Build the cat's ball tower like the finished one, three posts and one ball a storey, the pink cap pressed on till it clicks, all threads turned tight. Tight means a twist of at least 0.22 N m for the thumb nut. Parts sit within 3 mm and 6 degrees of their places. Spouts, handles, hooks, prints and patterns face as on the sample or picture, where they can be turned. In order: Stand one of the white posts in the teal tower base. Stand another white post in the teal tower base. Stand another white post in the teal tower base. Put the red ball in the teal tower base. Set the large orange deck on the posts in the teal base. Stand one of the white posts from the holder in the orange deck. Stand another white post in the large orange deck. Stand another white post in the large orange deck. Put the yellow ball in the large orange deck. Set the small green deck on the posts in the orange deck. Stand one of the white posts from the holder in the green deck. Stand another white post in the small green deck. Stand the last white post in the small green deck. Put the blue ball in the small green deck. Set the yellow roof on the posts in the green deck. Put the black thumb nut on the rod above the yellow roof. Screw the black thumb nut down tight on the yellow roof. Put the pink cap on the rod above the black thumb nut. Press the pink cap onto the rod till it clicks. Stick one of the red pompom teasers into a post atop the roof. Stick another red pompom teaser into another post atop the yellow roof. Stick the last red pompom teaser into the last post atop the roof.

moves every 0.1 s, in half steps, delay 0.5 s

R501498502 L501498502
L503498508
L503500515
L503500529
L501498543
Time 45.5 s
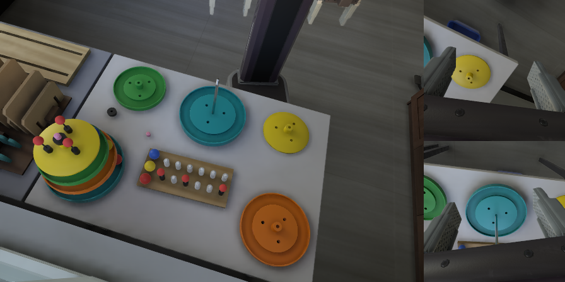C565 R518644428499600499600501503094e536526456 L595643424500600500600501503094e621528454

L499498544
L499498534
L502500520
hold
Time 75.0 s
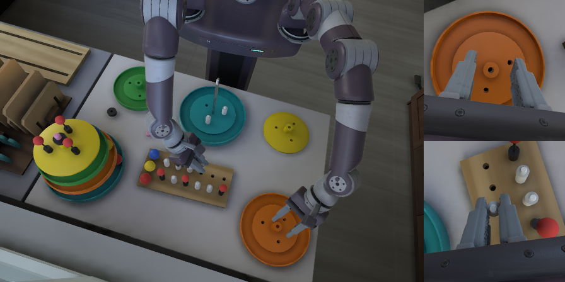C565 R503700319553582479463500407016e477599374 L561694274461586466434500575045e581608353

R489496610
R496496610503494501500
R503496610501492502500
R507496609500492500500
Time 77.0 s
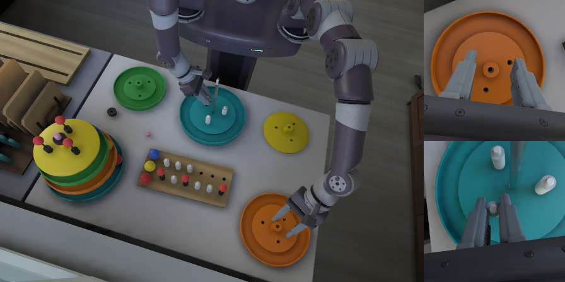C565 R507705385556582486476500403016e476588397 L561694274461586466434500575045e581608353

R499508503
R499508503
R498508501
R498510501
R499510503
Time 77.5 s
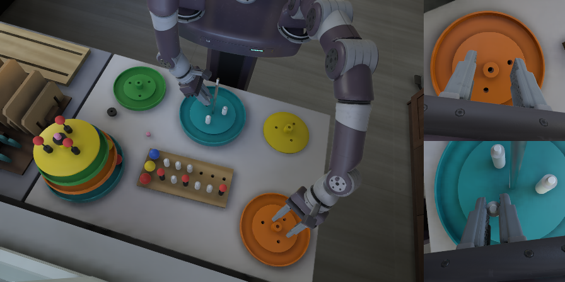C565 R507706385556582486476500403016e475589397 L561694274461586466434500575045e581608353

hold
hold
R499498503500500500500
hold
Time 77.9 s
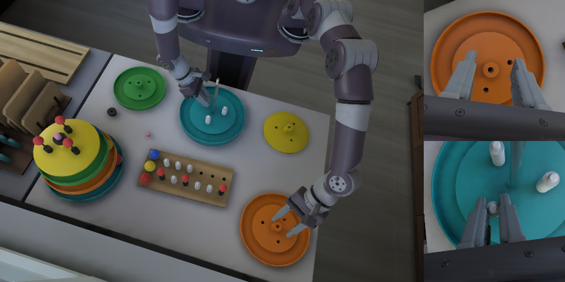C565 R507708385556582486476500403016e475591396 L561694274461586466434500575045e581608353

hold
hold
R498498501500500500510
R498498501500500500507
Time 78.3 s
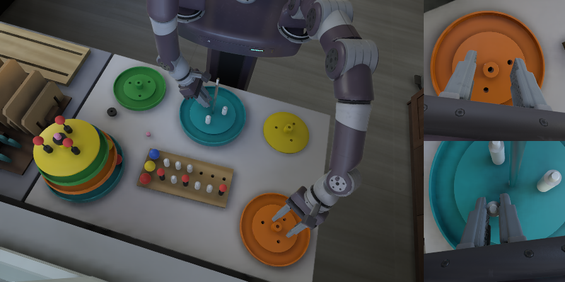C565 R507709385556582486476500403016e475592396 L561694274461586466434500575045e581608353

hold
R501500502
R501498502
R497488502
R491476504
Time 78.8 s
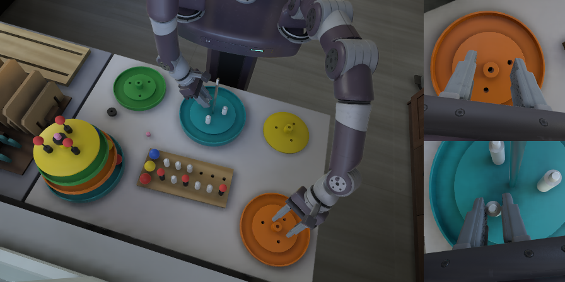C565 R507708385556582486476500403024e475592396 L561694274461586466434500575045e581608353

R481458511
R471442515501500502524
R460446506502494503500
R453464491503488508500
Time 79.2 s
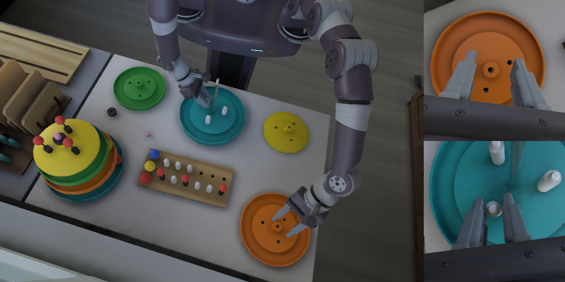C565 R507708385556582486476500403023e475592396 L561694274461586466434500575045e581608353

R446484472504482512500
R443498452504476519500
R439504440503472522500
R437506437502470523500
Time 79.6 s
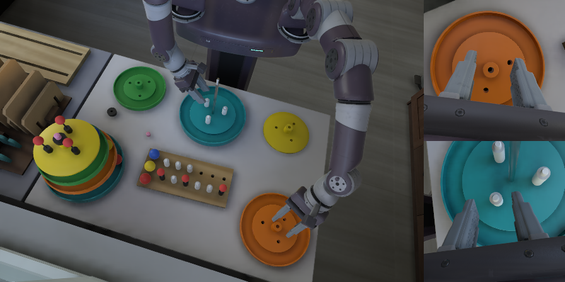C565 R502699387555582486476500403047e472584400 L561694274461586466434500575045e581608353

R437506437499470523500
R436504435497470524500
R436504435497470524500
R436504435495472525500
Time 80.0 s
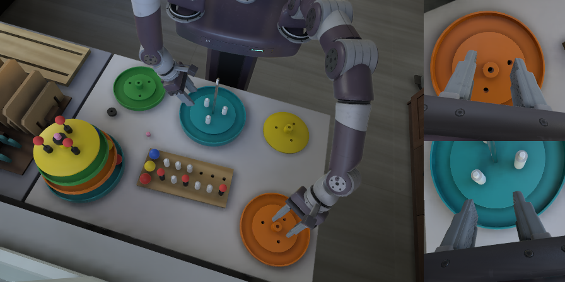C565 R491696379548588495490500400047e468578398 L561694274461586466434500575045e581608353

R436504432494472523500
R435502431492470523500
R436502432492470523500
R438502431492470523500
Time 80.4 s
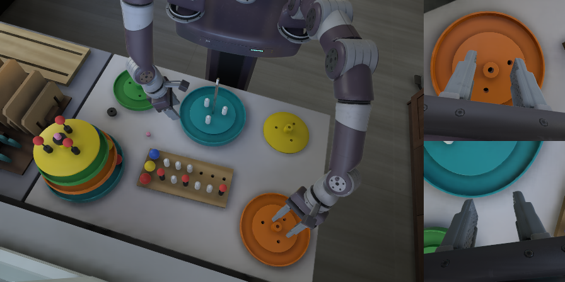C565 R477697366533594504512500401047e467579391 L561694274461586466434500575045e581608353

R443502428489470522500
R449502423488472521500
R462502417488472521500
R475502411488470521500
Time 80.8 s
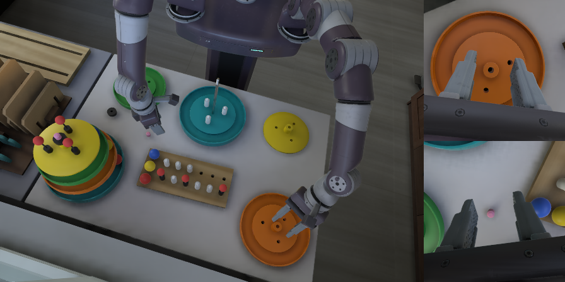C565 R464698351516598505532500405047e466582385 L561694274461586466434500575045e581608353

R498502406486472519500
R521502408486476515500
R534510426488482511500
R534520447493488507500
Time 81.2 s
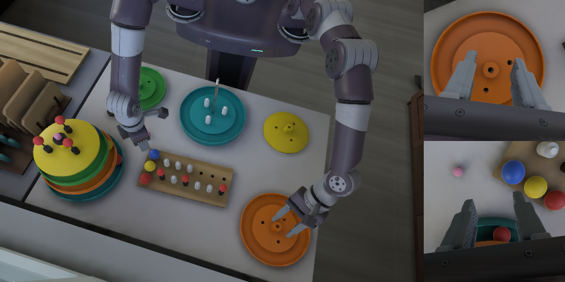C565 R452698336501600500551500414047e465588381 L561694274461586466434500575045e581608353

R524528471495494503500
R512528489
R504520499
hold
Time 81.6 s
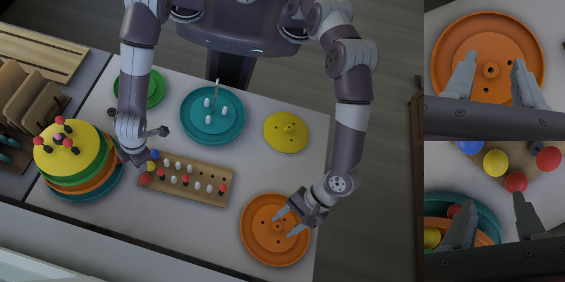C565 R453699317490599491566500425047e469596374 L561694274461586466434500575045e581608353

hold
hold
hold
R501506504
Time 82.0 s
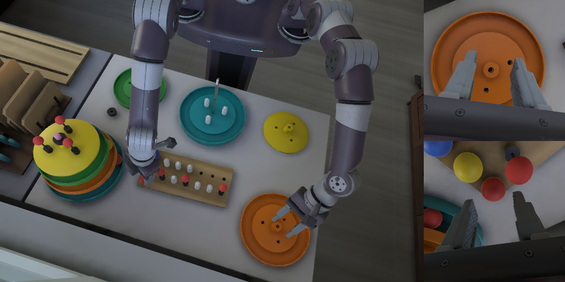C565 R456705311487599488569500427047e473603371 L561694274461586466434500575045e581608353

R501514504
R501526504
R501532504
R501528504
R499520503
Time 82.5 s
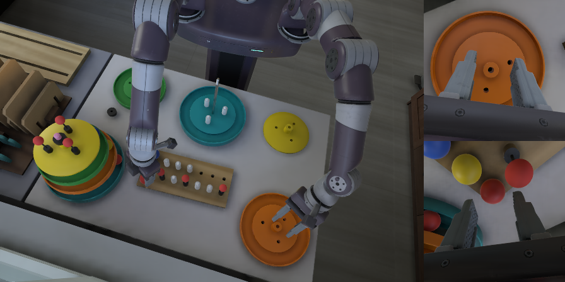C565 R457705311488598488569500427047e473603370 L561694274461586466434500575045e581608353

hold
R500502500
R501500502
R499500503500500500482
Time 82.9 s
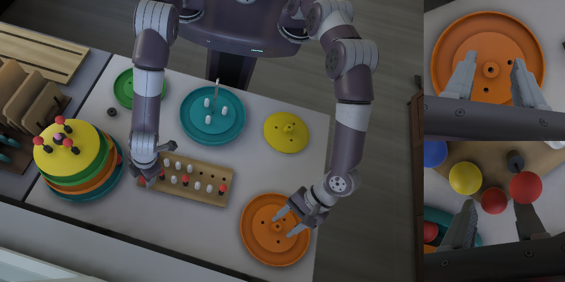C565 R457711311488599488569500427047e473607370 L561694274461586466434500575045e581608353

hold
hold
hold
R499492503500500500493
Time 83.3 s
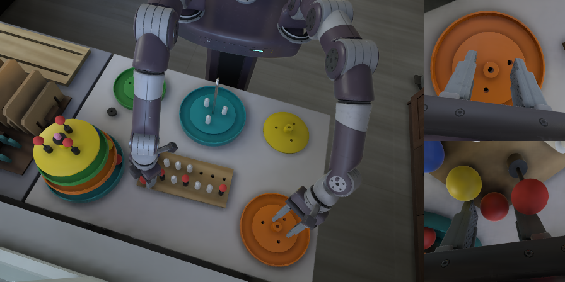C565 R457713311488599488569500427047e473609369 L561694274461586466434500575045e581608353

R499478503500500500504
R499460503
R499440506
R494438526500506500500
R485452552500516500500
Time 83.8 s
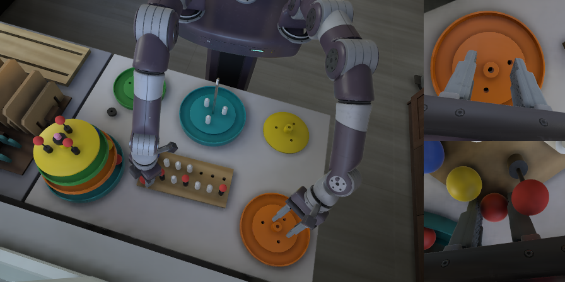C565 R457713311488599488569500427034e473609369 L561694274461586466434500575045e581608353

R476470578500524500500
R472478597503528501500
R476484609504528499500
R485488615503528498500
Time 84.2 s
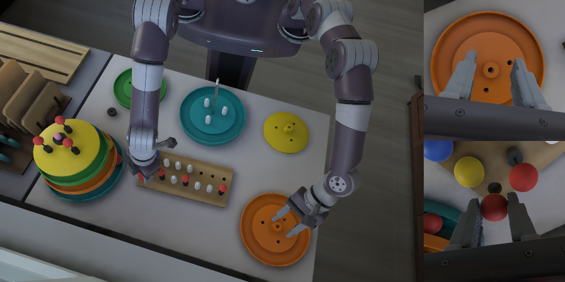C565 R456704312488598488569500427034e473603371 L561694274461586466434500575045e581608353

R500490616502524496500
R512492616504518495500
R525494614505512494500
R536498611507508493500
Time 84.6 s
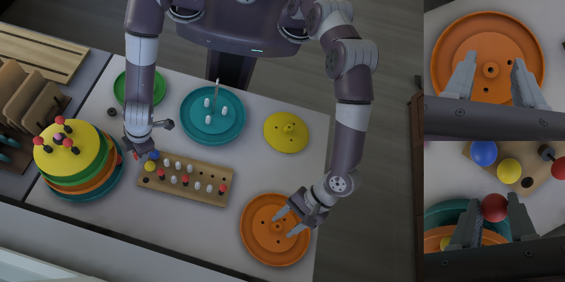C565 R452698329486598490555499417034e471590378 L561694274461586466434500575045e581608353

R545500607506504491500
R553502604506502491500
R559502600506502491500
R568504594504500492500
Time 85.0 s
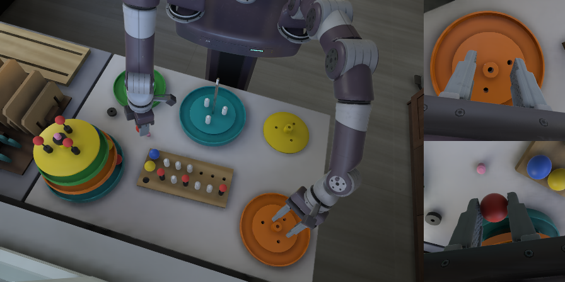C565 R453696352488599493542499409034e469580388 L561694274461586466434500575045e581608353

R579504586504500492500
R590502574504500492500
R598502561503502493500
R602504549
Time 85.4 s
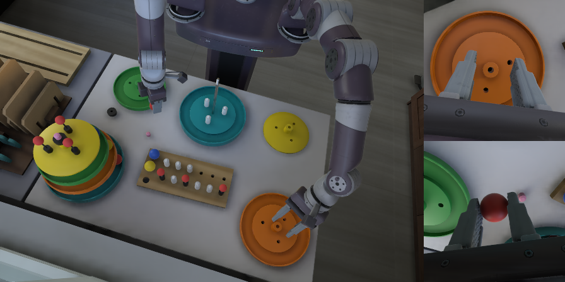C565 R462696373493600497539500408034e472574396 L561694274461586466434500575045e581608353

R607506535502502496500
R609506524e588500469 Le500504500
R611506513e592502471
R611508509501502497500
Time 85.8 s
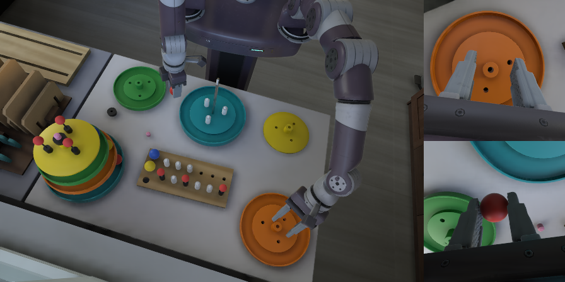C565 R479697389497600499539500408034e481571404 L561694274461586466434500575045e581608353

R609508507
R605510508501502497500
R588522505
R560542502
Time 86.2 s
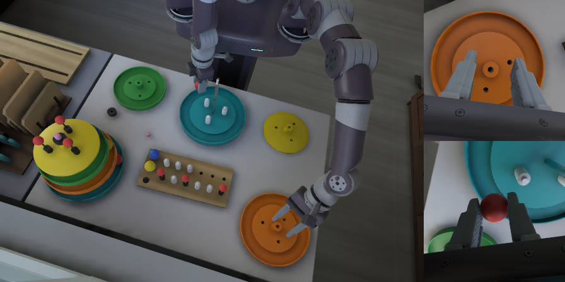C565 R502697394498600500538501407034e496571407 L561694274461586466434500575045e581608353

R530552501
R513546501
R504530502
R499512503
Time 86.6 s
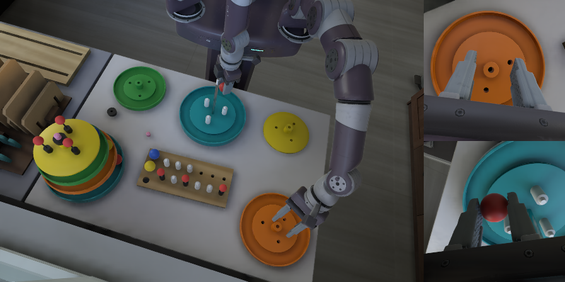C565 R524698395499600500536500407034e513573408 L561694274461586466434500575045e581608353

hold
hold
hold
R504506499
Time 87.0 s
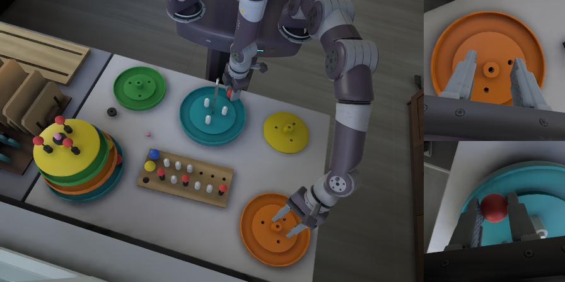C565 R530708395500600501536501407034e522581404 L561694274461586466434500575045e581608353

R510514500e506516501 Le500500500
R507516503e507516503
R501510502e499512503 Le500500500
R498504501e498506501
Re498502501
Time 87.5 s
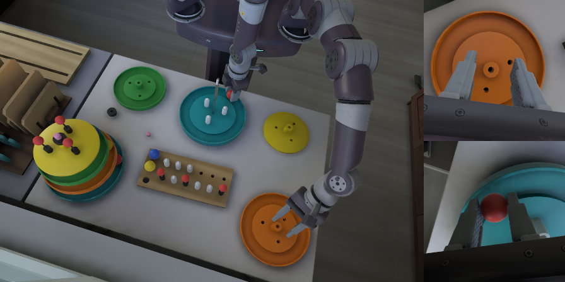C565 R530709395500600500536500407034e522583404 L561694274461586466434500575045e581608353

hold
hold
R498498501498502501510
hold
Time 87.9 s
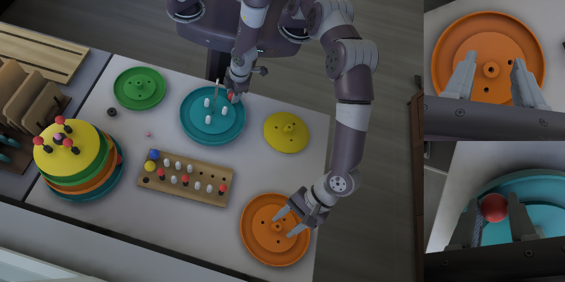C565 R532712395500600500537500407034e523586404 L561694274461586466434500575045e581608353

R498500501500500500500
hold
R499496503 L499498503
R499484503 L499506503
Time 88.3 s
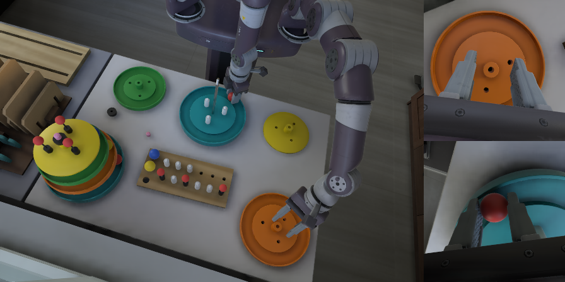C565 R532712395500600500536500407034e523586404 L561694274461586466434500575045e581608353

R500468500 L501518504
R501448494499502498500 L503534508
R500434483501504497488 L505544507
R504446456503508493500 L503540508
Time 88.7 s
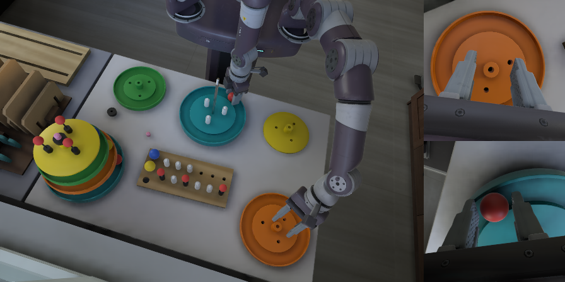C565 R531712395500600500536500407044e523586404 L561694274461586466434500575045e581608353

R506466425503512491500 L502526506
R508482402504516488500 L501512502
R502490394504520485500 L500504500
R488494394504524481500
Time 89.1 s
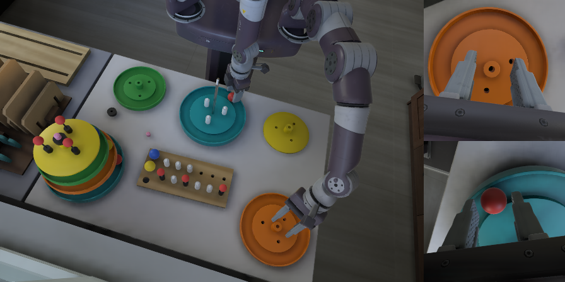C565 R532706394500600500536500407044e521581406 L562698274461586466434500575045e582611352

R468492398502526479500
R446490408501528477500
R431490421498530477500 L498496504
R415490437498528477500
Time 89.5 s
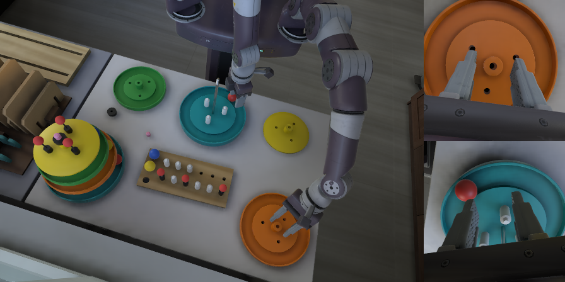C565 R533698380507600502528500404044e513577403 L562705275461586466434500575045e582615351

R405490451498528477500
R399490460498528480500
R397492464496526481500
R397492467496526481500
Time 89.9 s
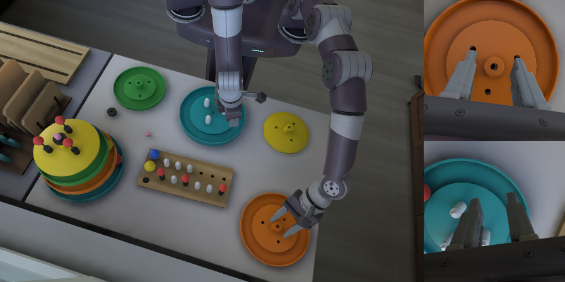C565 R527696358522598503510501401032e502581392 L563705275461586466434500575045e582615351

R397492467496526481500
R402490468495526482500
R411490469493522483500
R434494478495516489500
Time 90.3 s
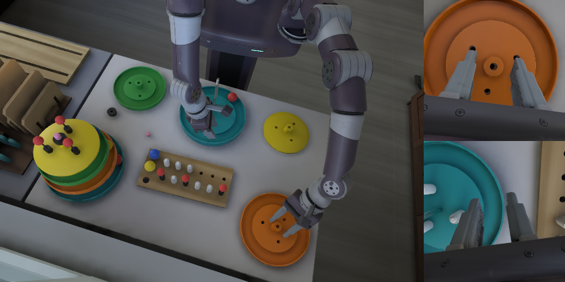C565 R508694347538593496490500401032e485584389 L562705275461586466434500575045e582615352

R456496486497512492500
R481496494
hold
hold
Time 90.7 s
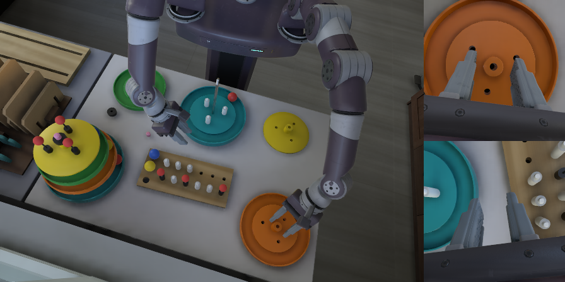C565 R486692340549586486472500404032e469587388 L562705275461586466434500575045e582615352

hold
hold
hold
R501500502
